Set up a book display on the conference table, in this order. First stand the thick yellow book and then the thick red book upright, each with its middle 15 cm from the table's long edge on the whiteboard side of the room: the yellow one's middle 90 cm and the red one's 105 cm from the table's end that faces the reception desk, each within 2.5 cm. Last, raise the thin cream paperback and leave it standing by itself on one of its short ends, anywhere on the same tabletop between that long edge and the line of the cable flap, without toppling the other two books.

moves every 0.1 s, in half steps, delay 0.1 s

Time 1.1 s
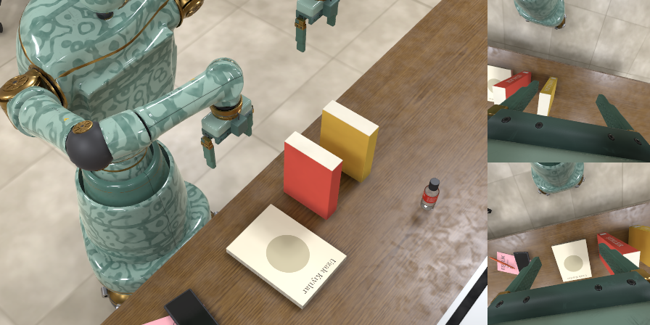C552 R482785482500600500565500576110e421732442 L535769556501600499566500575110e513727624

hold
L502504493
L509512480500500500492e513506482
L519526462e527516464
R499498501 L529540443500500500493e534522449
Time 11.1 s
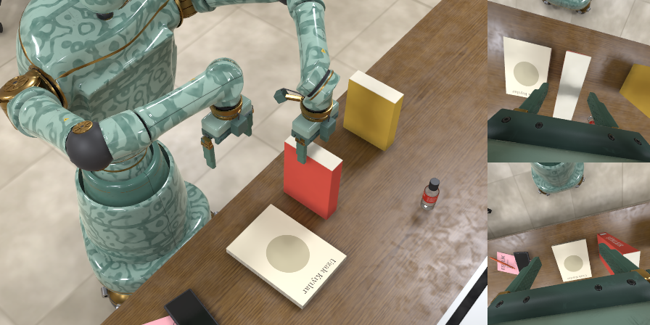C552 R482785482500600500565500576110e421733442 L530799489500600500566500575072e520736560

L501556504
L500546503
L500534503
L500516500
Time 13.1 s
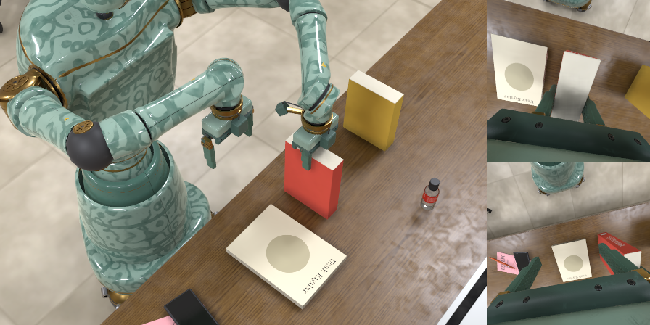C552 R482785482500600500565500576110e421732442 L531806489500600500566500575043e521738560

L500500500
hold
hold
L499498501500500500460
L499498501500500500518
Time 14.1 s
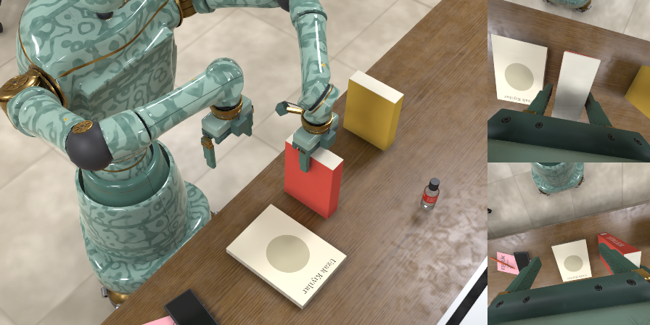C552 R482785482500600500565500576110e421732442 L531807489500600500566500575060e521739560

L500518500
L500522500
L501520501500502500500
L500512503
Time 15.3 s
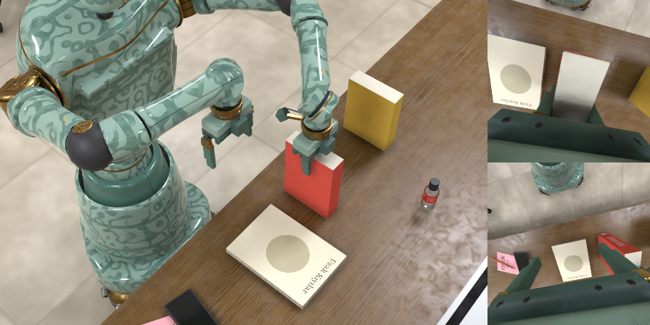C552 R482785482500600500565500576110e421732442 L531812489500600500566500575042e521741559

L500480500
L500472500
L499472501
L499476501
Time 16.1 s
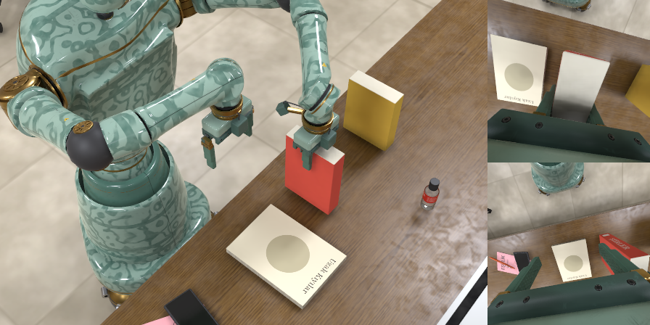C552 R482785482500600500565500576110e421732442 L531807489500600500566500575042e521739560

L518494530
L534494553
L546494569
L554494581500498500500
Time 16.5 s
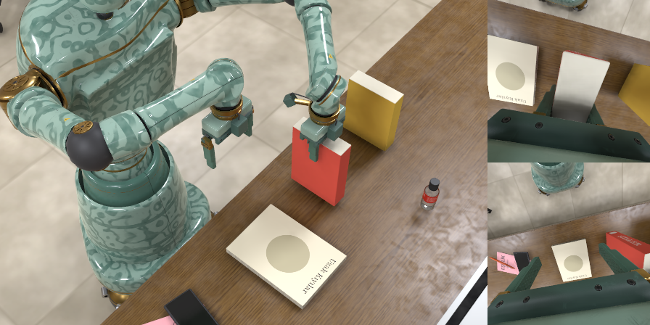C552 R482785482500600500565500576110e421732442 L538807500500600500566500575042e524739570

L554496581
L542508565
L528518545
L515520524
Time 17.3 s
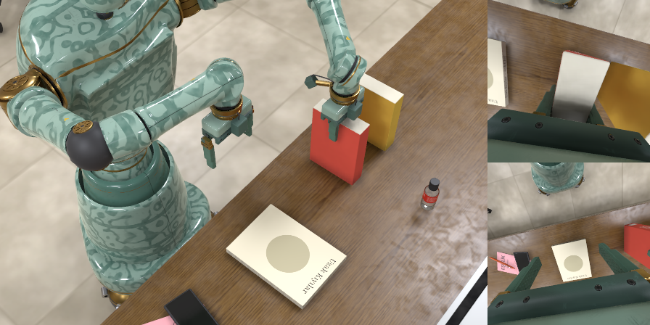C552 R482785482500600500565500576110e421732442 L549812515500600500566500575044e527744583

hold
hold
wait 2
R506510495499500499500 L497484500e497486497
R513524485497500497496 L497466500
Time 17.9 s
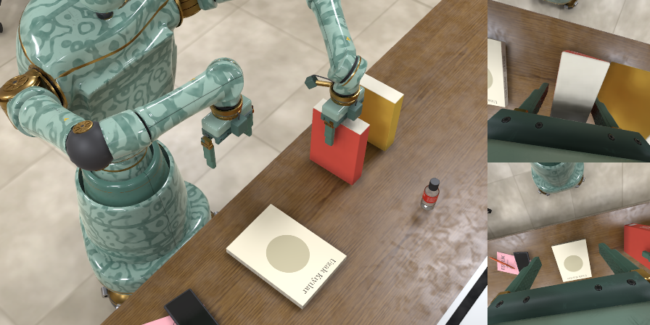C552 R483785482501600500565500576110e421733442 L549812515500600500566500575075e527743583

R523540472495500494500 L500442500
R532554464492500491497 L500424503
R541566459490500490500 L495412510
R545570455490500487497 L489412524
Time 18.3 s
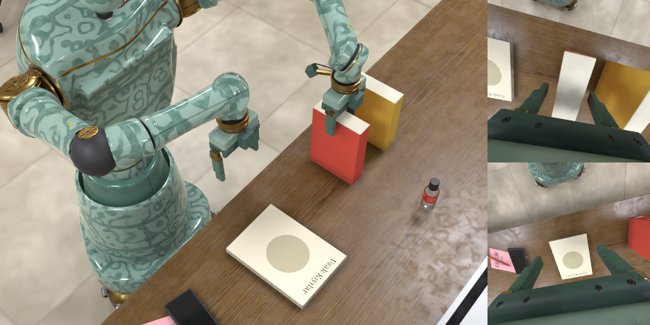C552 R489795475505600495565500576103e423739442 L549798516500600499566500575075e525735585

R544572453490500487500 L480434552
R544572453489500488497 L471458577
R545572455489500488500 L465474591
R544572453490500487497 L463482592
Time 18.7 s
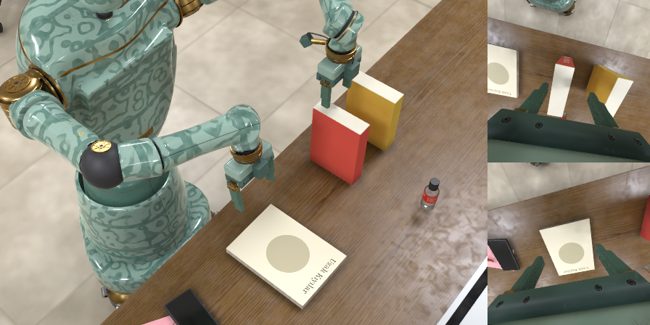C552 R499812464513598488565500576097e426749442 L544785528501600499566500575075e523731601

R545572452490500487500 L465486585
R544570453489500488497 L468486577
R542568455489500488500 L476490562
R538560461492500488500 L483494541
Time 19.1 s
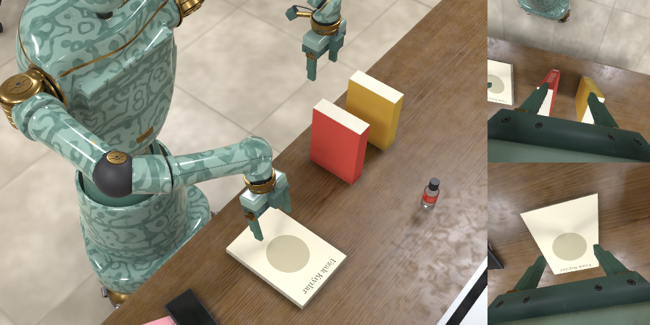C552 R509827454521596481565501576091e430760445 L537782546501600499566500575075e519734617

R529546470495500491500 L491496520
R519528479495500494500
R509512489
L499500501
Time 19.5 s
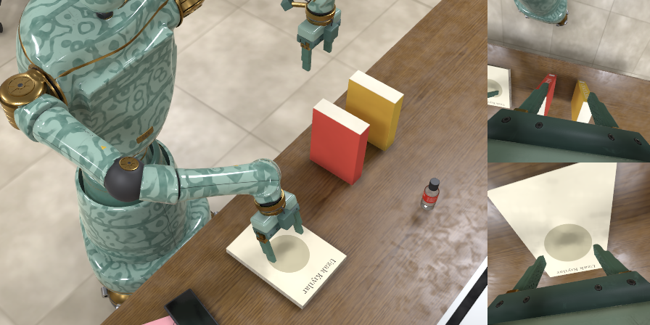C552 R514836448525594477566501575091e432765447 L536782549501600499566500575075e518734619

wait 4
R499498501
hold
hold
R500508500
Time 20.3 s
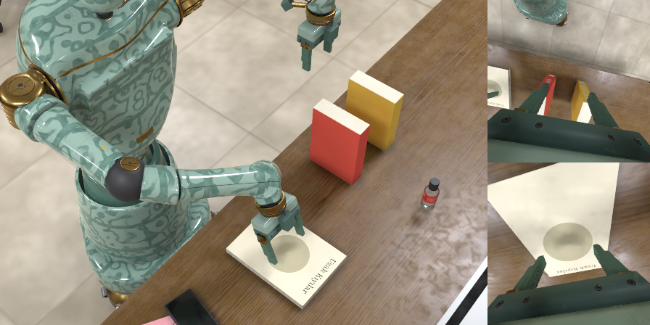C552 R515836448526594477566500575091e432765447 L536782549500600500566500575075e518734619

R500518500
R500524503
R500522500
R500518500
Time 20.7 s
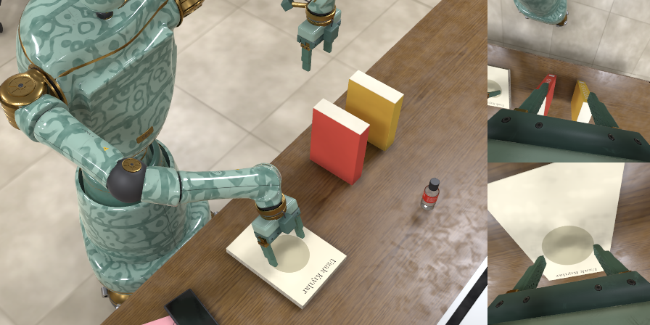C552 R515841448526594477566500575091e432768448 L536782549500600500566500575075e518734619

R500514500
R500510500
R500510500500502500500
hold
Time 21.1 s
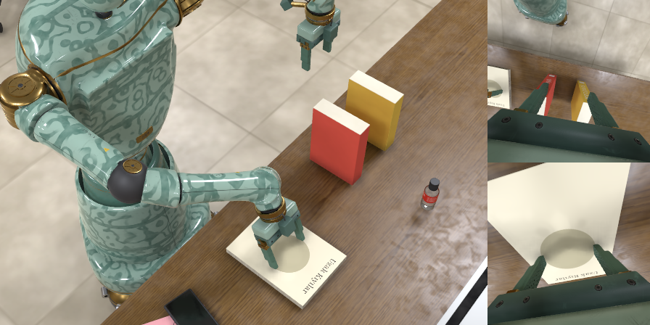C552 R515842448527594477566500575091e432769449 L536782550500600499566500575075e518734619

hold
R494510503e497512497
R490508507
R483508514
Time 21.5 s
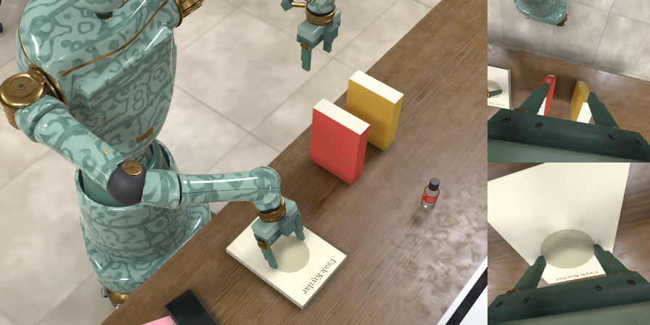C552 R515842448527594477566500575091e432770447 L536782550500600500566500575075e518735619

R477508519
R474508522
R471508525
R470508526
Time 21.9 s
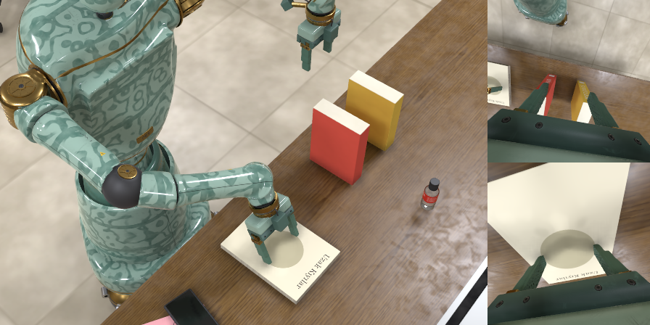C552 R510842452527593477566500575091e429769445 L536782550500600500566500575075e518735619

R470508526
R471508525
R471508525
R468508525
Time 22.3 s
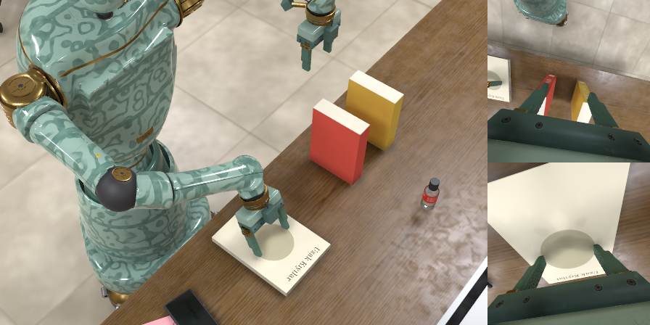C552 R504842457527593477566500575091e427767442 L536782550500600500566500575075e518735619

R468508525
R468508525
R470508526
R470508526
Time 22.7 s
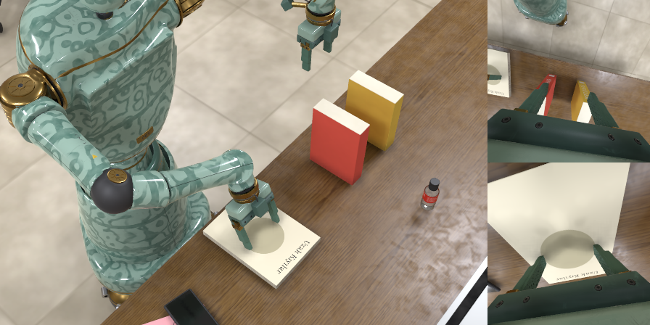C552 R499842462527593477566500575091e425766440 L536782550500600500566500575075e518735619

R471508525
R470508523
R468508525503498503500
R468508525
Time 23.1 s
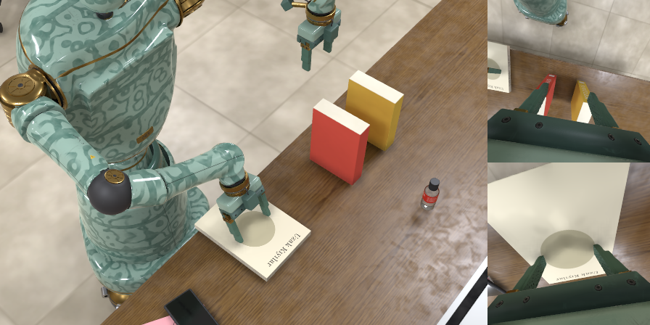C552 R493842467527594477566500575091e424765439 L536782550500600500566500575075e518735619

R470508523
R470508526
R470508526
R470508526
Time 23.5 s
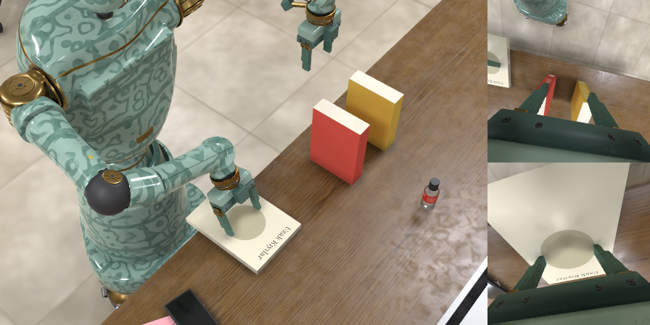C552 R487842472527594477565500576091e423764438 L536782550500600500566500575075e518735619

R470508523e496512498
R473508520
R480508516501500501500
R487508510
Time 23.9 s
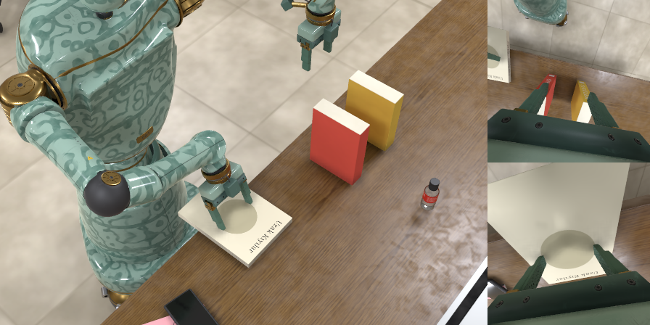C552 R483842476527594477565500576091e423765438 L536782550500600500566500575075e518735619

hold
hold
R494494505
R493480507504498499500
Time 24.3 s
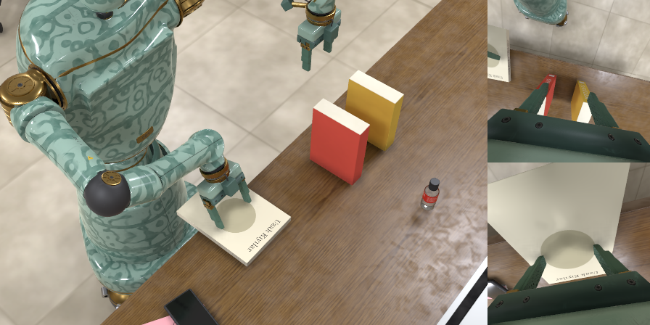C552 R482842477526594477565500576091e423764438 L536782549500600500566500575075e518735619

R493470501512496489500
R485470495520496481500
R468476486526496475500
R454480477528496474496
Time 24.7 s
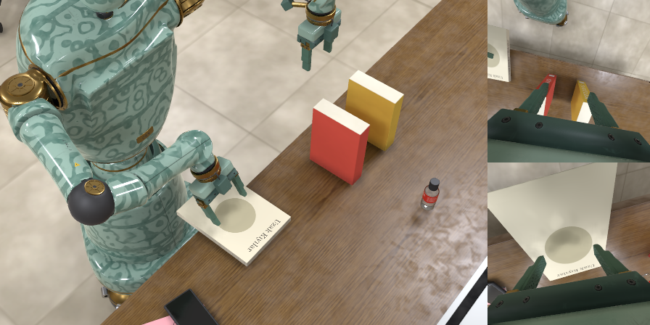C552 R478836476539592491562481576091e410765429 L536782550500600499566500575075e518735619

R444486476528496477500
R437492483528494477494
R437500491529492478500
R439506500530492480495
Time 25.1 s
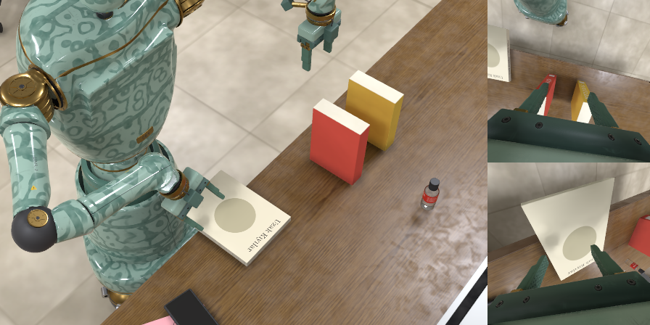C552 R465834472554583512553455572082e381771420 L536782550500600499566500575075e518735620

R449514507532492481500
R459520512532492481494
R468522513530494480500
R477524513530496480495
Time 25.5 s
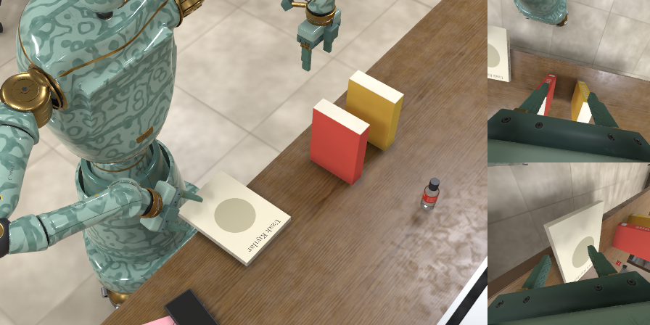C552 R456837474565569533541432561071e361776421 L536782549500600499566500575075e518735619

R484524509530500477500
R491522505530504477494
R491520503529508478500
R490514501528510477500
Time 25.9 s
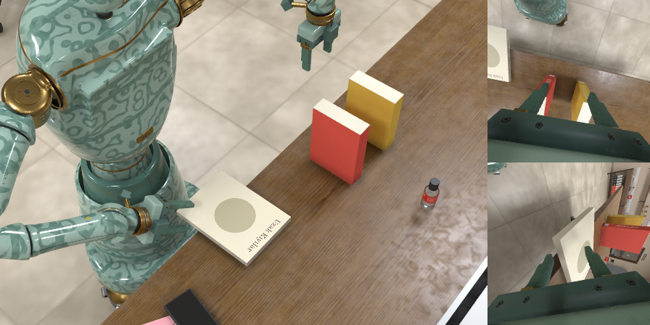C552 R454842475576548544529415543060e354781424 L536782549500600500566500575075e518735619

R483504502528510477500
R477496502528510477500
R472492505529508478500
R473490506530506480500
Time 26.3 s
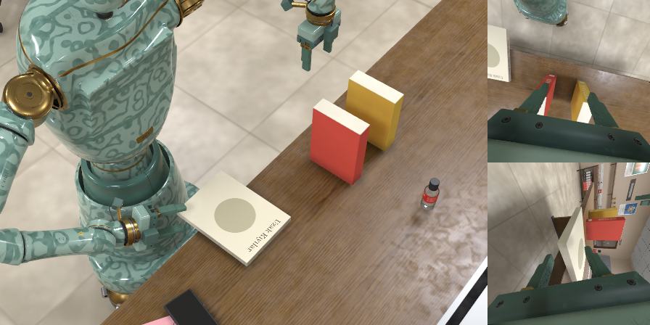C552 R449842475585525546516404521060e350784426 L536782549500600500566500575075e518735619

R479496504529506478500
R484504501526506478500
R492510497519506482500
R497512497512506489500
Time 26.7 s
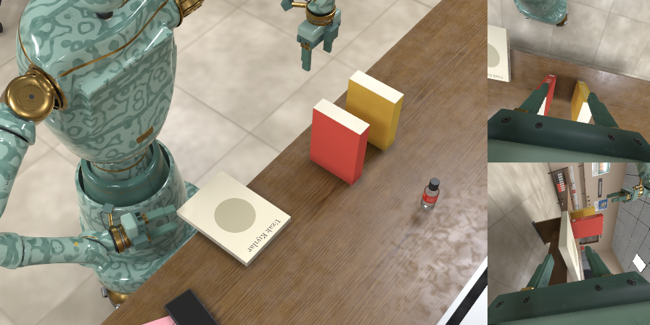C552 R445843475589503545502400502060e350790428 L536782549500600500566500575075e518735619

R499508499
hold
hold
R511500506
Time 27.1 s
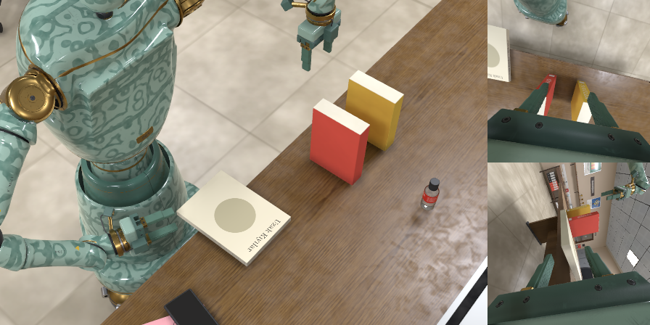C552 R445844475590500544500400500060e351792429 L536782549500600500566500575075e518735619

R525500512499500499495
R538502519
R547502524500500500494
R550502524
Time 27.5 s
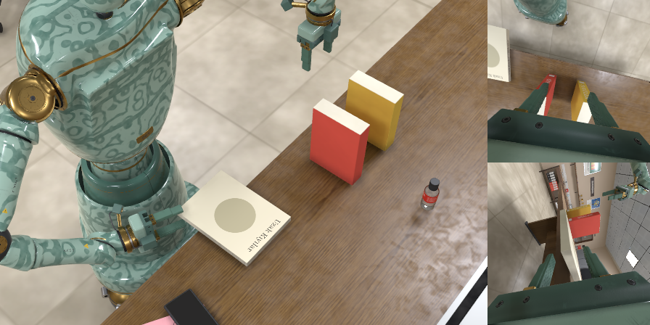C552 R453845479590500544500400500052e356796429 L536782549500600500566500575075e518735619

R547502524
R539502521
R528502515
R514500506
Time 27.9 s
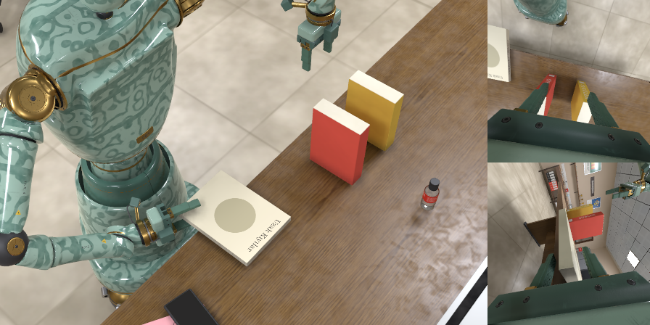C552 R462845483590500544500400500052e363801431 L536782549500600500566500575075e518735619

R504498502
hold
R499500501500500500460
R499500501500500500460
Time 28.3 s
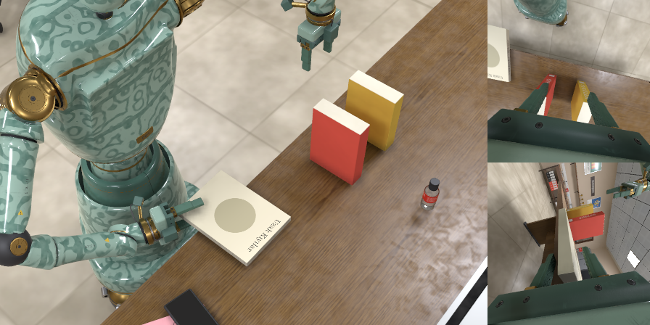C552 R462845483590500544500400500040e363801431 L536782549500600500566500575075e518735619

R499500501500500500460
hold
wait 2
R503496500501502501500
R508488500504506504500
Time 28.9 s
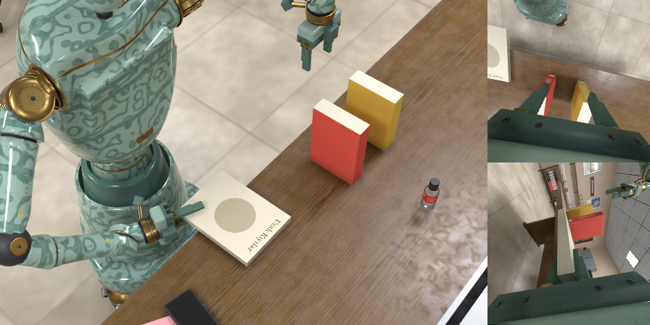C552 R463845483590499544499400500018e363801431 L536782550500600500566500575075e518735619

R516474502510508510500
R520462501512510513500
R526450498516510517500
R529440492522506520500
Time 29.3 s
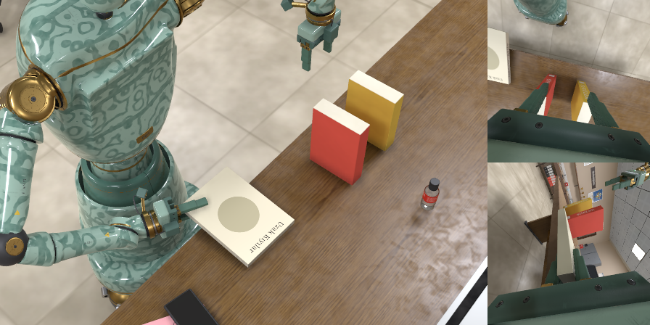C552 R466839483592505538509401492018e360800431 L536782550500600500566500575075e518735619

R530436485525502521500e503476483
R530438480525500521500
R532438475525498521500
R532438473525498521500
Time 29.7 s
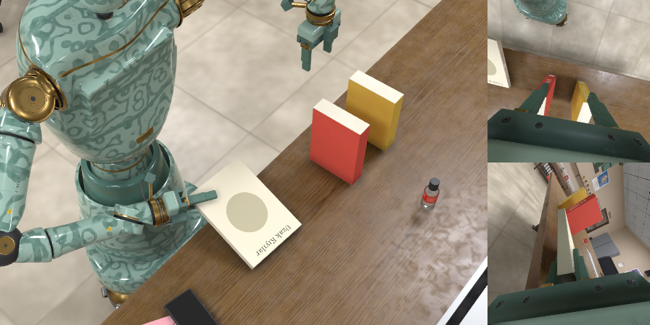C552 R473826479591516539527407474018e362792426 L536782549500600500566500575075e518735619

R531442471525500521500
R529446467523500519500
R526448467522500518500
R525450468522502518500
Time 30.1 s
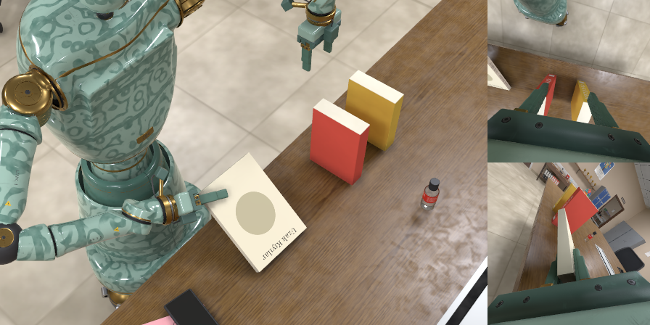C552 R479815472586524544544421458018e368779421 L536782549500600500566500575075e518735619

R522454474523504519500
R519458477525504521500
R515460481525502521500
R513464485522502520500
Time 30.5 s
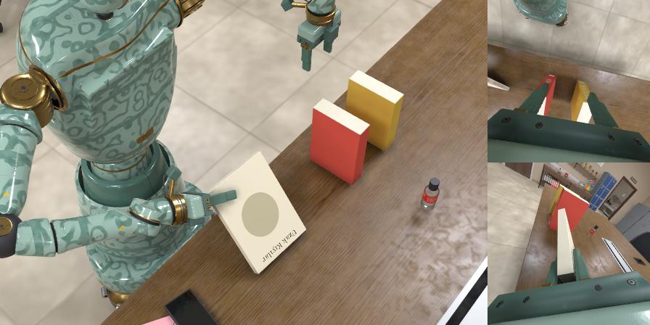C552 R484806466582531548556440444018e372768419 L536782549500600500566500575075e518735619

R510468488522504520500
R510470490525504521500
R509474492526502522500
R509476495523502522500
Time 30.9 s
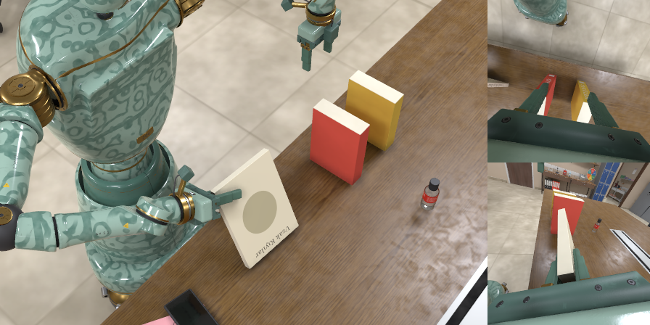C552 R486800464576536554565463433018e376762419 L536782549500600500566500575075e518735619

R507480496522502520500
R507482499523502519500
R506486497521504516500e518482502
R507490496515504513500e516484502
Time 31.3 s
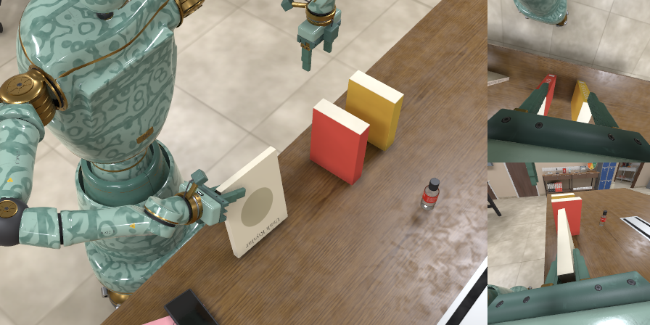C552 R488796463570539560568487428018e380758419 L536782549500600500566500575075e518735619

R506492497512502510500e513496502
R504494499508502506500e510502502
R501496499504502502500
R499496501503500500500
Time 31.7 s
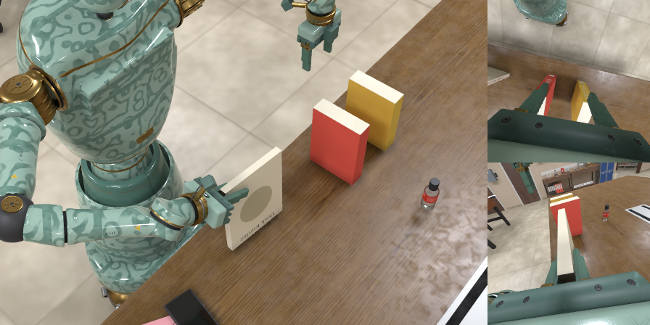C552 R490795462568540562568498426018e382757419 L536782549500600500566500575075e518735619

hold
hold
R499506501
R499514501
